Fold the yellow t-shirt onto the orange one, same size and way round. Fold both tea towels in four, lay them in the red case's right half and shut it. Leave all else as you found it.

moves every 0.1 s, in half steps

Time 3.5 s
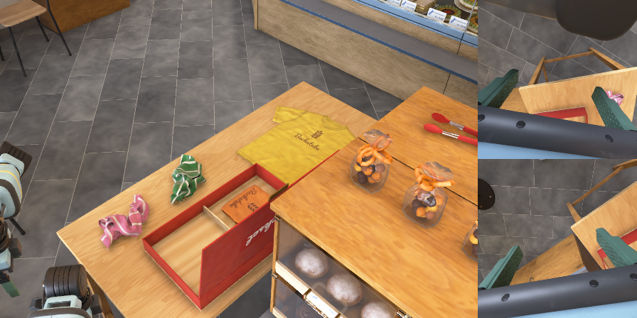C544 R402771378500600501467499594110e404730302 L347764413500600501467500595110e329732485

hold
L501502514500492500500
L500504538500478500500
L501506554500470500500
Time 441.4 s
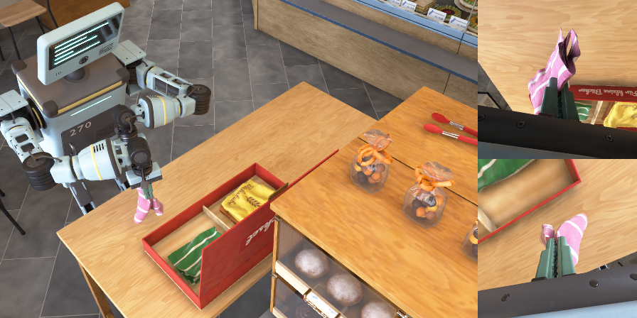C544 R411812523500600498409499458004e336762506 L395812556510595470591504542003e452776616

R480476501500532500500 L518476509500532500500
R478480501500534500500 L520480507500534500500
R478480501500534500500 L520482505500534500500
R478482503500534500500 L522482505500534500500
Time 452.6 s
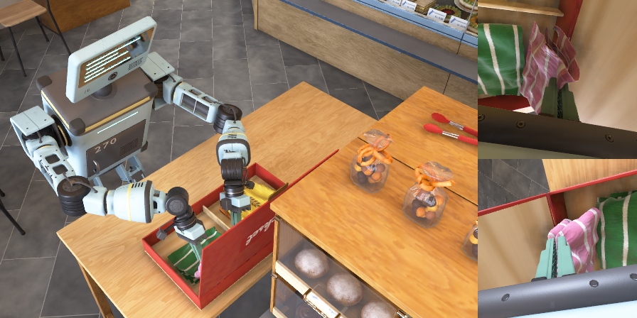C544 R462819460530589465440546566004e368766483 L489819485505586449560456433003e481782591

R506526492 L504528494500498500500e496506496
R500524498e502506500 L500524500
R496522504 L498522504
R491516512500500500500 L491518512
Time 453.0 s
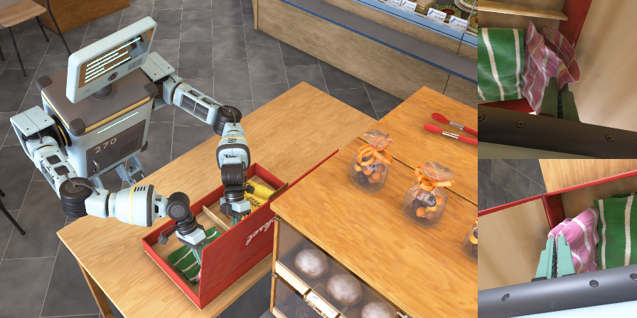C544 R462824460530589465440547566004e369768483 L489824486506586449560456434003e481784591

R485514517502500502500 L485512517502500502500
R479512521 L481512523
R479510523502500502500 L479510523502500502500
R477510525504500502500 L479510525504500502500
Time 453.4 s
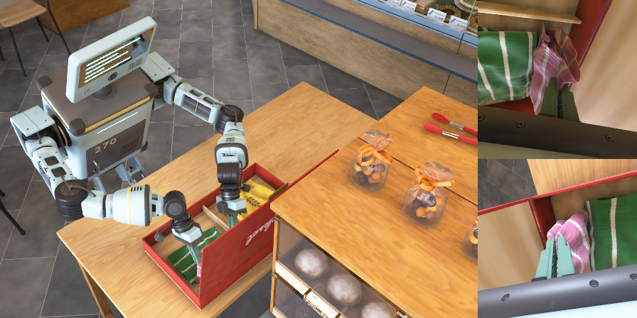C544 R458826465529589466440545566004e366768481 L485826490505586450561458433003e483786595

R477512525 L477510525
R477516525504500502500 L477514525504500502500
R477518525504500504500 L477518527504500504500
R477520527504500504500 L477520527504502504500
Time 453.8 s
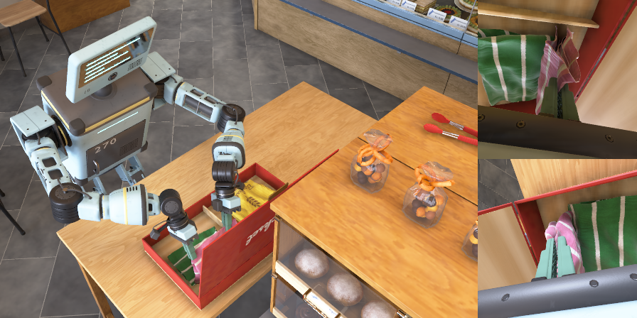C544 R452830470527591468439542567004e362769479 L480830496503588452562461432003e484788599

R477520527504500504500 L477522527
R477522525 L477522525504500502500
R477524525502500504500 L477524525504500504500e505506516
R477526523504500504500 L477524525504500504500
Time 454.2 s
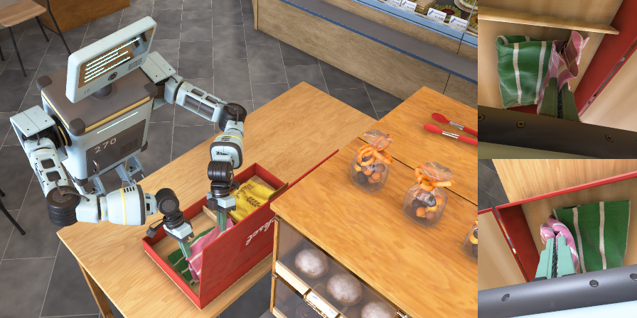C544 R447835476525592470438539568004e359771477 L474835501500589454563464431003e485791603

R479526525506502504500 L477526525504500504500
R479528525506500504500 L479528525506500504500
R479528525506500504500e494506498 L479528525506500504500
R479530523504500504500 L477528525506500504500
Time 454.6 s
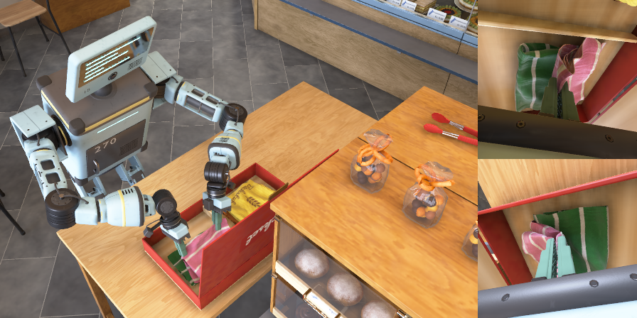C544 R443841481522594474437534570004e358773477 L470841506498591458564469430003e486793606

R479528523504500504500 L479528523504500504500
R481528521504500504500 L481526521504500504500
R483524519504500502500 L483524519504500504500
R483524517504500502500 L483524517504500504500
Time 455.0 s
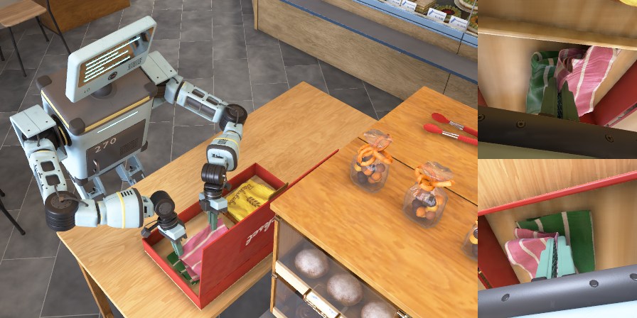C544 R438846485519595476436531570004e357776476 L466846511495592460565473429003e486796609

R485522517504500502500 L485522515
R491512512 L489514509502500502500
R498504504
hold
hold
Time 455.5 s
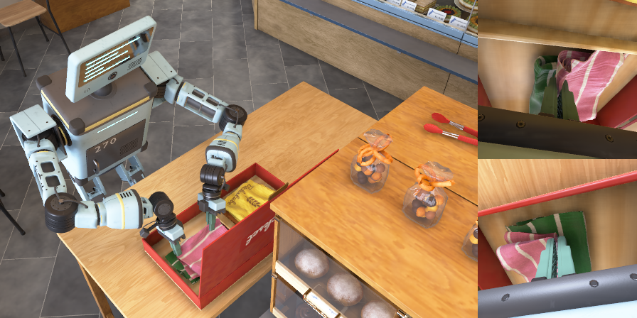C544 R437849487519596477436529571004e356777476 L464849512494592461565474429003e485798610

hold
hold
L500498502
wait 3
R492500498500500502500 L494502498
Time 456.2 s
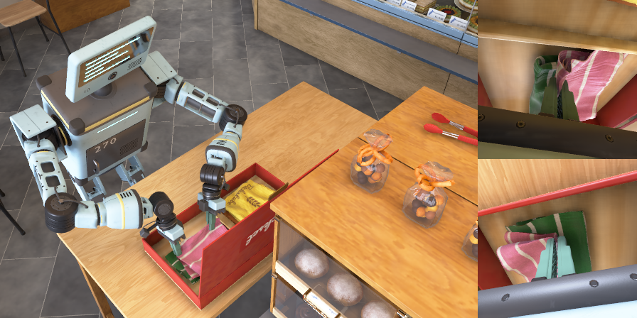C544 R437849487519596477436529571004e356777476 L464848513494592461565474429003e486798610

R486502497 L488504497500502498500
R482504497 L484506497
R482504497502500500510 L484504497500500500510
R490500497502500500505 L490502499500500500506
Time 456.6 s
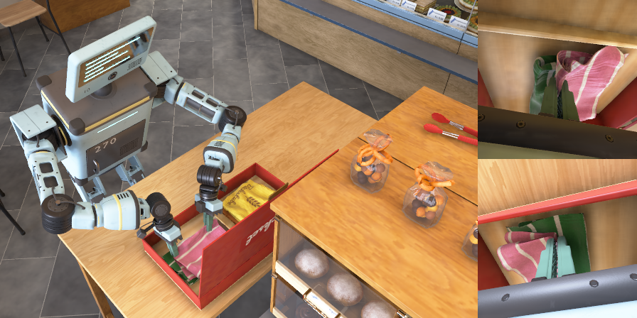C544 R434849487518596478435528571007e353777475 L461849512494592461565474428005e485799609

R498498500500500500508 L498498500500500500510
R500496500
R500496500500500500510 L500496500500500500513
R500496500 L500496500
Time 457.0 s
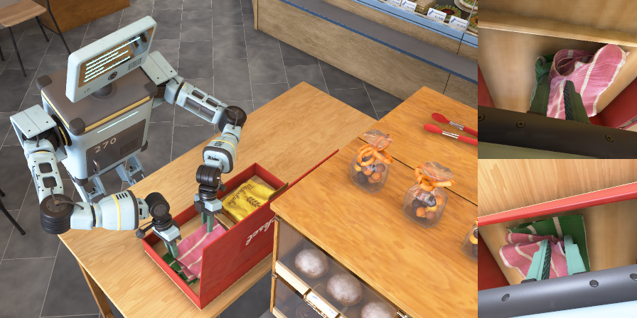C544 R433849487518596478435528571022e353777474 L461849512494592461564474428022e485798609

R500496500 L500496500
R496490504500498500500 L496490504
R491484510500496500500 L491484510
R489480511500494500500 L489480511
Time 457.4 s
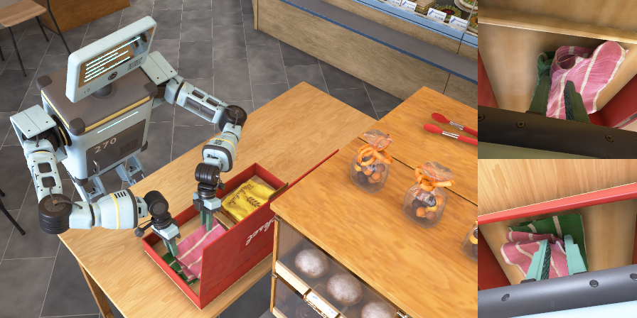C544 R432847488518596478434528570022e352776474 L460847513494592461564474428022e485798609

R489480511500494500500 L489482513
R489482511500494500500 L489482511
R489480511500492500500e494482496 L489480511
R490472507500488500500 L491472510e508482500
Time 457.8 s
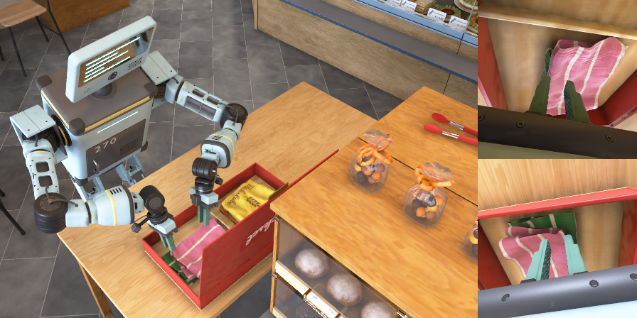C544 R430842490519596479431529566022e350773473 L457843515494592461564474428022e486796611

R486464503500486500500 L492464506
R486462503500484502500 L492460504
R484462503502484502500 L492462506
R486460501502484500500 L494462506
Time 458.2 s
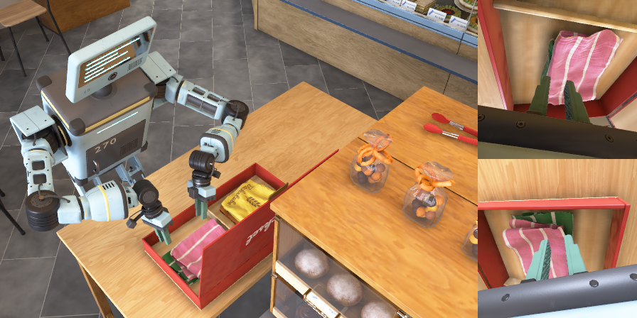C544 R427834491521596481423528558022e345768471 L456834517494592461564474428022e488792610

R486464501500484500500 L494464506
R490478501500490500500 L496478504
L498492502
hold
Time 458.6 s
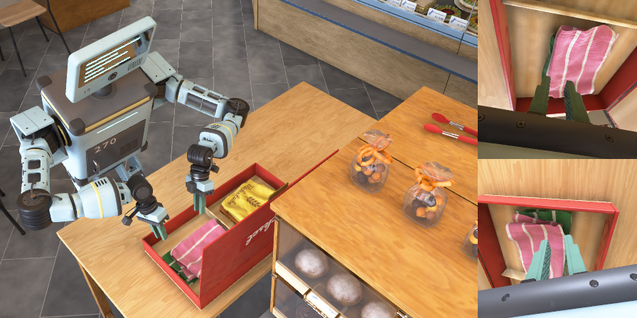C544 R425829491523596483419528552022e342766470 L455830518494592461564474428022e488790610

L500500498
hold
hold
R502492500 L500494500
R502474500498500500500e496514504 L502476498e490498501
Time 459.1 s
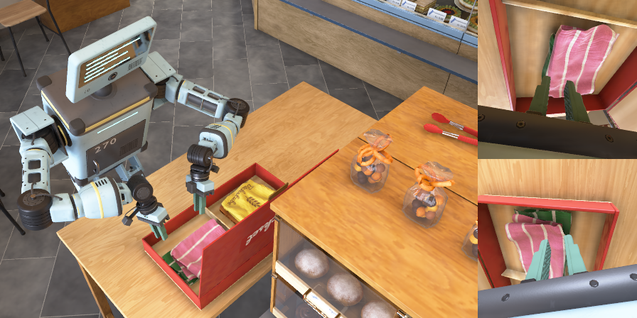C544 R425829491523596483419528552022e342766470 L455829517494592461564474428022e488790610

R502454500498500498500e489518509 L502454498498500498500e480488503
R502442498498500498500e487504515 L502440498e478474505
R500444500e491496520 L500442500498500498500e478468505
R500452502498500500500e493488522 L500452500e478466507
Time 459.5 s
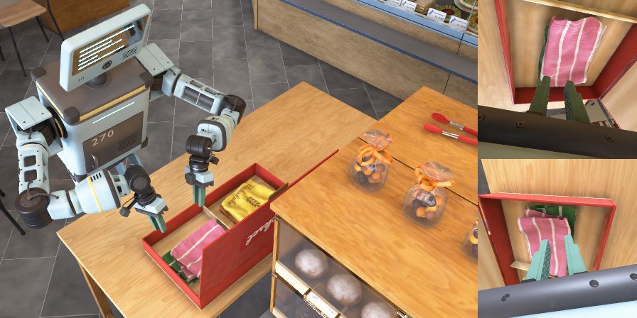C544 R425817491524595482420530552022e340767473 L455817517495591460564472429022e484785611

R500458500e491484524 L500458500e476466507
R498466500500500500500e490490528 L500468502e471472508
R498482502502500502500e492496532 L500480502502500502500e467478510
R500504504504500502500e494508532 L498502502504500502500e468492508
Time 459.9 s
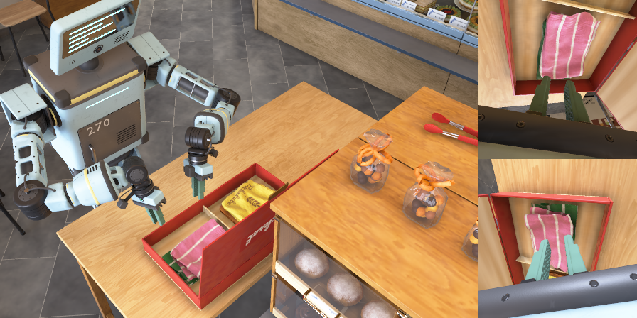C544 R425809491524595482420530552022e338764479 L455809517495591460564472428022e478778612

R500514502504500502500e497516518 L500516502e480506503
R500512500e500514504
hold
hold
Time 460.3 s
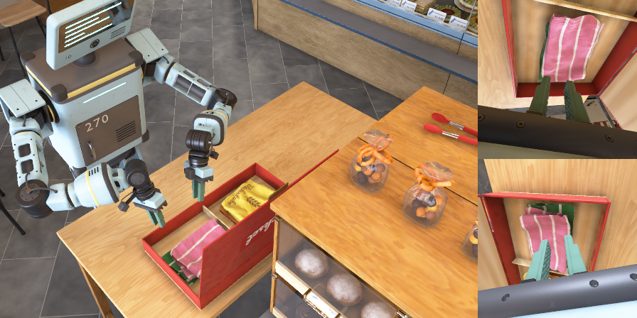C544 R425811491522596484419528552022e338767481 L455812517494592462564474428022e475779613

hold
B504500500
R500498500 B512500500
B517500500
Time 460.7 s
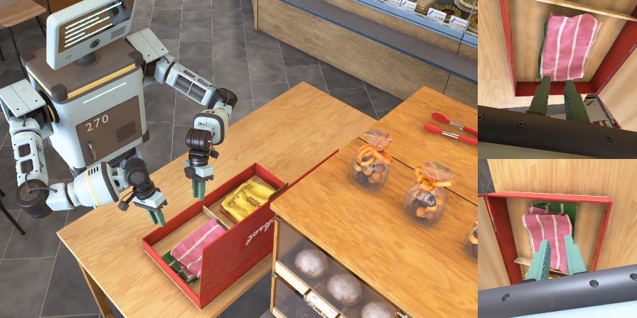C544 R425810491523596483420528552022e340767480 L455811517495592461564473428022e477779611

B513500500
hold
hold
hold
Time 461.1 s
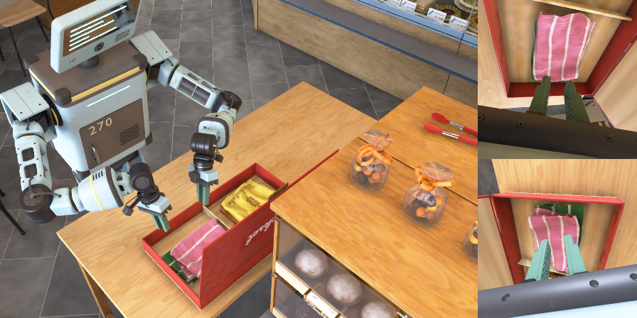C544 R429811487523596483419528552022e342767477 L459811513494592461564474428022e479779609

hold
hold
hold
hold
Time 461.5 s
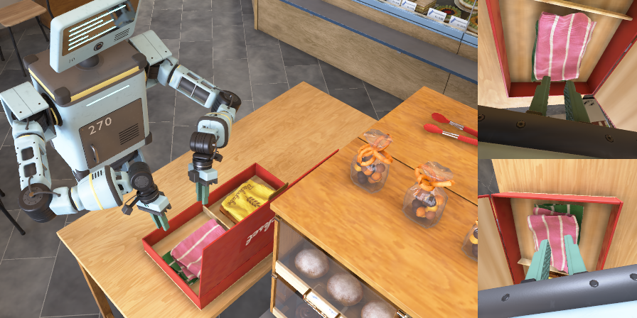C544 R429811487523596483419528552022e342767477 L459811513494592461564474428022e479779609

hold
hold
R484498499500496502506 L520472493496498494504
R468494498500492504511 L541444486493494486508
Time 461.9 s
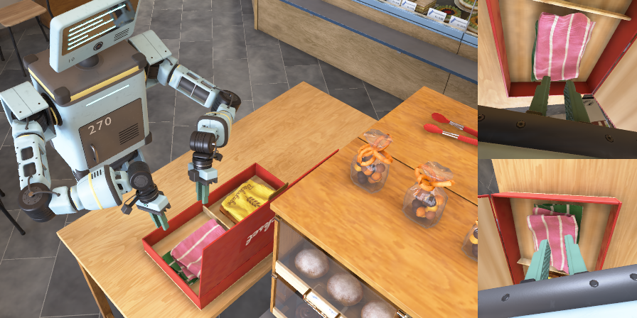C544 R427811487522596484419528551028e341767477 L460809513496592460564472429026e480778609

R460488498500490506500 L549428485491494481500
R458490498500490506506 L549432487491494481503
R460490496498490506500 L551430485489494481500
R462492498498490506505 L549430485489494483504
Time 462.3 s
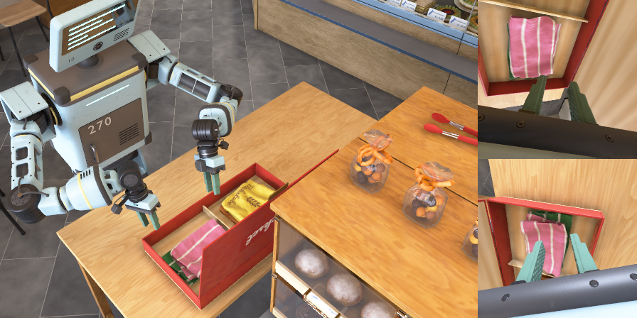C544 R419808486520597484414525545039e334765475 L471794510511588454563458434033e482770608

R462492498500490506500 L549430487491492483500
R460490498500490506506 L549432487491492481504
R460490498500490506500 L547432485491494481500
R460490496500490506505 L547432485491494481503
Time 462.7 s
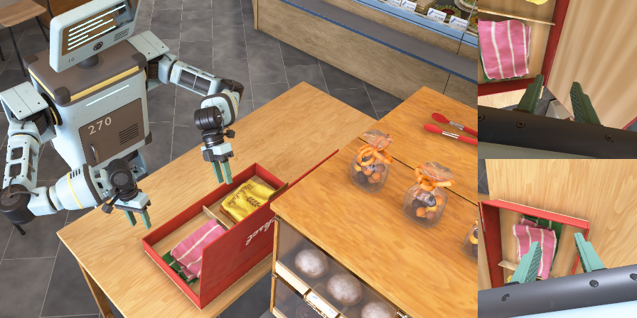C544 R410807486517597485410522538050e327763473 L481779507524583449559446441041e483763606

R460490496500490506500 L549434483491494481500
R458492498500488506509 L551436481489494483504
R452492499500486506500 L553446475491494483500
R448490499500486506508 L554454471493496484503
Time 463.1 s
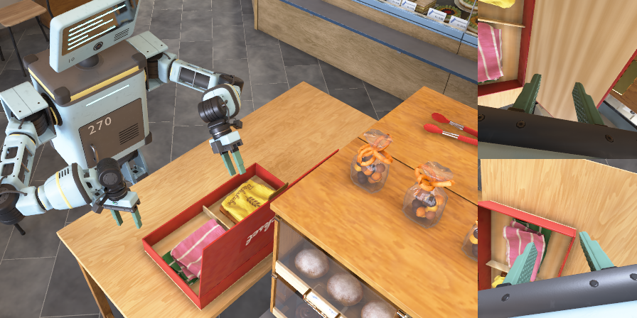C544 R401805485514598485406518529064e320762472 L492766503537575445554435447048e483756604

R446490499502486506500 L556458465495496486500
R444492499502484506508 L556462463495496486504
R444492499502484506500 L558464463495496484500
R442492499504484506508 L558464463495496484503
